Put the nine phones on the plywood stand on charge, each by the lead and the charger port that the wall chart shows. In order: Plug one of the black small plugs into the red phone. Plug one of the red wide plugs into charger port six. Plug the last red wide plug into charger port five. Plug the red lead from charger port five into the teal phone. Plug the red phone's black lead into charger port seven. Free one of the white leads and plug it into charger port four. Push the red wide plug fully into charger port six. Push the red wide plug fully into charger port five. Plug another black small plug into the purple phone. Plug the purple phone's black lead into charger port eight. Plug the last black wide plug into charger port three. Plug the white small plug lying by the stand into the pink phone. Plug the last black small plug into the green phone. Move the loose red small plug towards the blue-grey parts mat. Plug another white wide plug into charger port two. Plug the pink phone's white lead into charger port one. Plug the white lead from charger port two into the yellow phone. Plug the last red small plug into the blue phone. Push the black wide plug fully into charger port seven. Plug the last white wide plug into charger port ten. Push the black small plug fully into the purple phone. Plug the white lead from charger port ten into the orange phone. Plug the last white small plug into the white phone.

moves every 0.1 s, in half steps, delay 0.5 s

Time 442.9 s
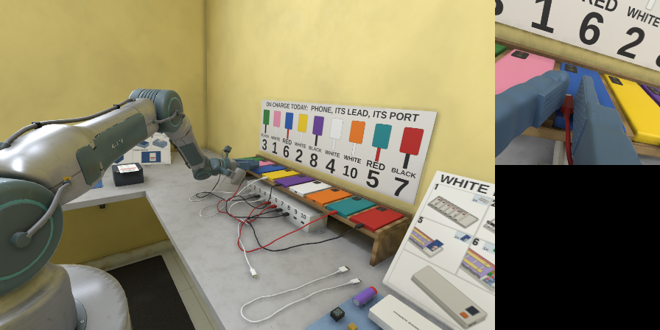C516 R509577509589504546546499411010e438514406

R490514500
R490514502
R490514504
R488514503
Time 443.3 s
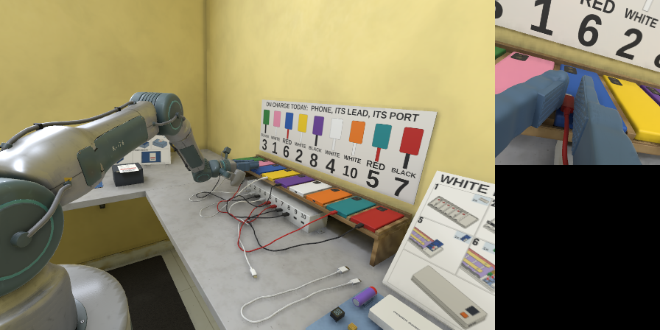C516 R508577509589502546546500411011e438516406

hold
hold
R494512500
R498508498498498502490
R498506498
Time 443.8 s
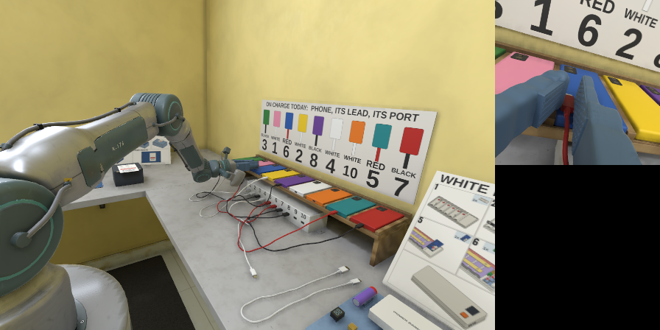C516 R508577509589502546546499411011e437517407

R498504498
hold
R498500496
R496494496500500500500
R494488492
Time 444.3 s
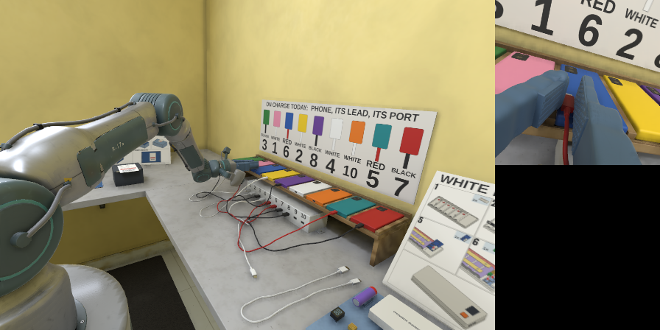C516 R508577509589502546546499411011e437516406

R481486473500498500500
R470488457502494500500
R466498451502492500500
R474508457502492500500
